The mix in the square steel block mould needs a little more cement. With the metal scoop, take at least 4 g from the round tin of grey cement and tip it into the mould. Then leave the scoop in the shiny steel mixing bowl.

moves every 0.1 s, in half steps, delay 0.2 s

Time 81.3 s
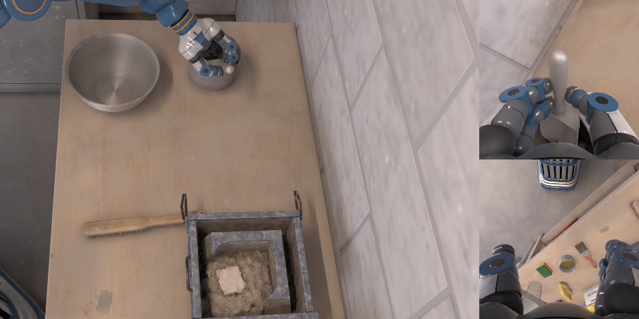C559 R411734304500600500565500576114t500428616i515570617m485570617e338653303 L517780475572560466434545440012t500518616i515484617m485485617e416717458

hold
hold
hold
hold
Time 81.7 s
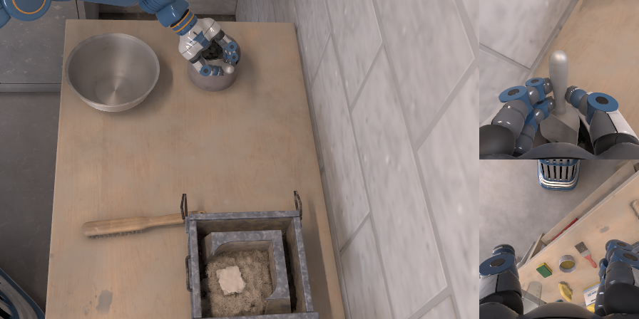C559 R411734304500600500565500576114t500428616i515570617m485570617e338653303 L517780475572560466434545440012t500518616i515484617m485485617e416717458

hold
hold
hold
hold
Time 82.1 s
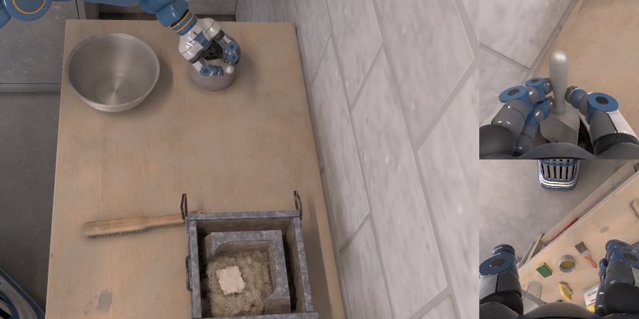C559 R411734304500600500565500576114t500428616i515570617m485570617e338653303 L517780475572560466434545440012t500518616i515484617m485485617e416717458

hold
hold
hold
hold
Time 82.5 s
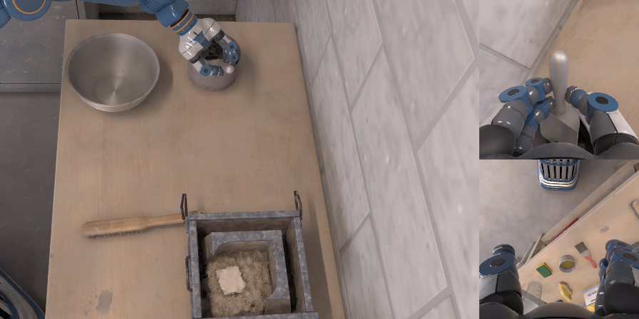C559 R411734304500600500565500576114t500428616i515570617m485570617e338653303 L517780475572560466434545440012t500518616i515484617m485485617e416717458

hold
hold
hold
hold
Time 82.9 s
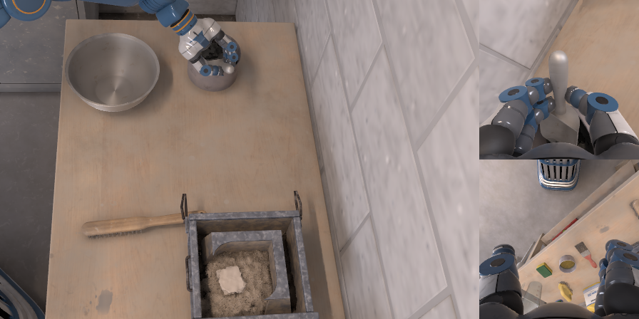C559 R411734304500600500565500576114t500428616i515570617m485570617e338653303 L517780475572560466434545440012t500518616i515484617m485485617e416717458

hold
hold
hold
hold
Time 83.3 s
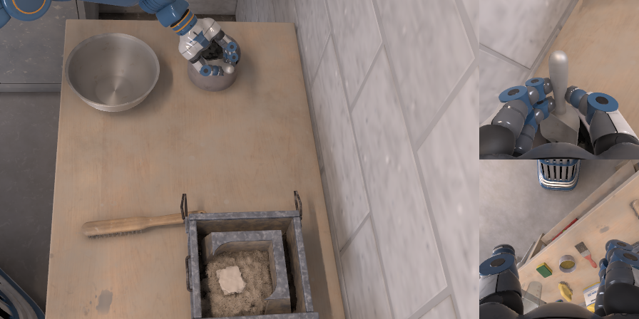C559 R411734304500600500565500576114t500428616i515570617m485570617e338653303 L517780475572560466434545440012t500518616i515484617m485485617e416717458

hold
hold
hold
hold
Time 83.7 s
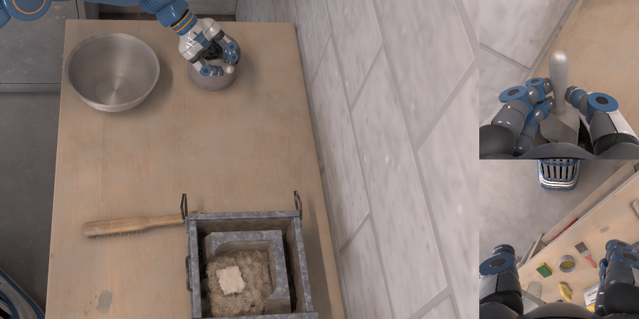C559 R411734304500600500565500576114t500428616i515570617m485570617e338653303 L517780475572560466434545440012t500518616i515484617m485485617e416717458

hold
hold
hold
hold
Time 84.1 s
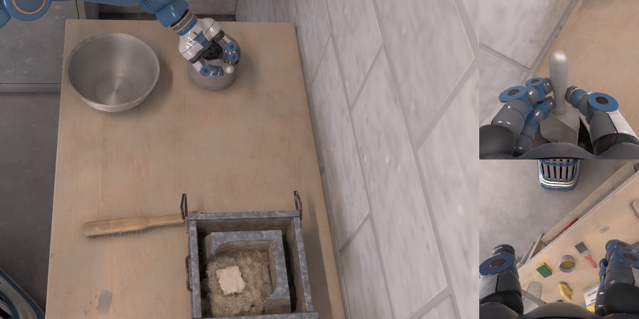C559 R411734304500600500565500576114t500428616i515570617m485570617e338653303 L517780475572560466434545440012t500518616i515484617m485485617e416717458

hold
hold
hold
hold
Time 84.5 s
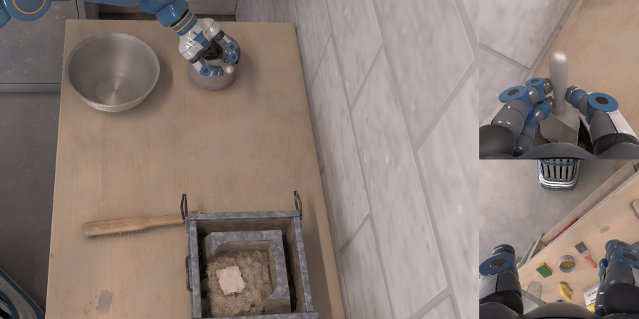C559 R411734304500600500565500576114t500428616i515570617m485570617e338653303 L517780475572560466434545440012t500518616i515484617m485485617e416717458

hold
hold
hold
hold
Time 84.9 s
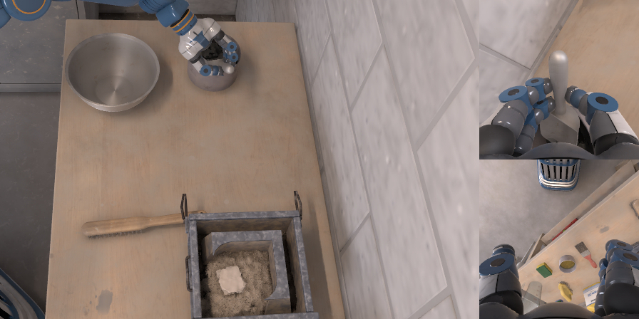C559 R411734304500600500565500576114t500428616i515570617m485570617e338653303 L517780475572560466434545440012t500518616i515484617m485485617e416717458

hold
hold
hold
hold
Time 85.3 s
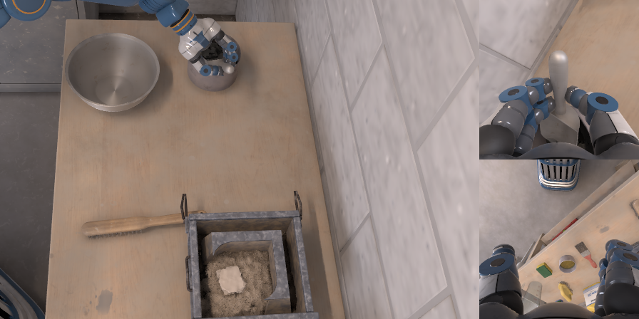C559 R411734304500600500565500576114t500428616i515570617m485570617e338653303 L517780475572560466434545440012t500518616i515484617m485485617e416717458

hold
hold
hold
hold
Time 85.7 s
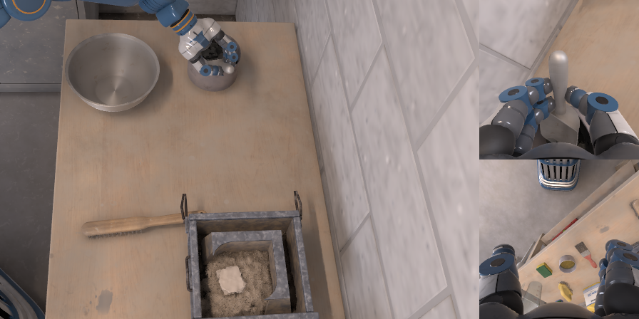C559 R411734304500600500565500576114t500428616i515570617m485570617e338653303 L517780475572560466434545440012t500518616i515484617m485485617e416717458

hold
hold
hold
hold
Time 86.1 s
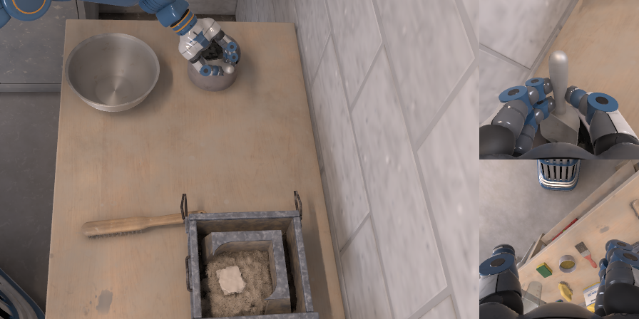C559 R411734304500600500565500576114t500428616i515570617m485570617e338653303 L517780475572560466434545440012t500518616i515484617m485485617e416717458

hold
hold
hold
hold
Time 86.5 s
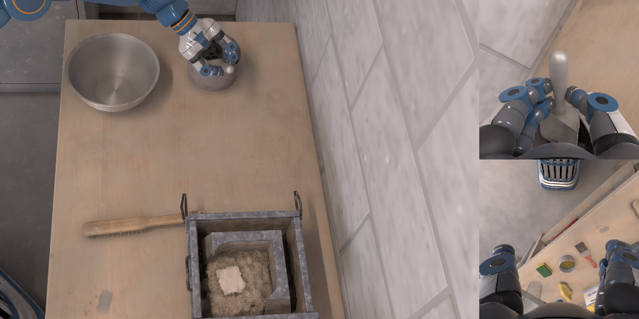C559 R411734304500600500565500576114t500428616i515570617m485570617e338653303 L517780475572560466434545440012t500518616i515484617m485485617e416717458

hold
hold
hold
hold
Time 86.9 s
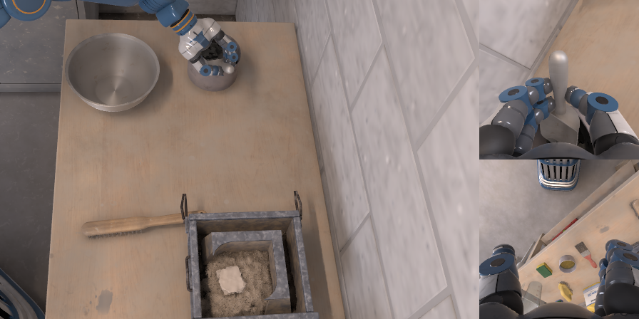C559 R411734304500600500565500576114t500428616i515570617m485570617e338653303 L517780475572560466434545440012t500518616i515484617m485485617e416717458

hold
hold
hold
Lt501486492m498509496
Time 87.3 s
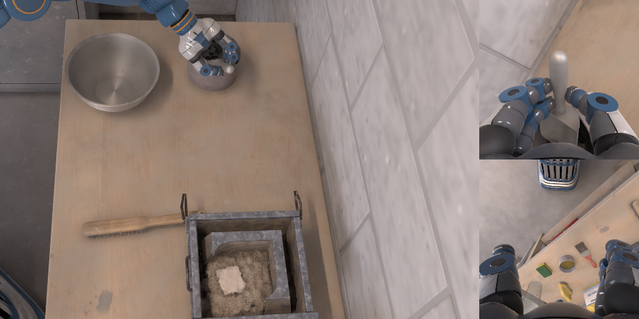C559 R411734304500600500565500576114t500428616i515570617m485570617e338653303 L517780475572560466434545440012t500518616i515484617m485485617e416717458

hold
hold
hold
hold
